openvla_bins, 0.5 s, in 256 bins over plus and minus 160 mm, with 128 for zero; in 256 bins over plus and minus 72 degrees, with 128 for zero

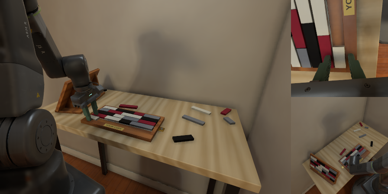R -234 79 642, 6 86 51, -40 49 -78, 35. Base. Camera 342, 0 -93 -37

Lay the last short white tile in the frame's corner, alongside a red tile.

147 108 121 127 129 129 81 128 128 128
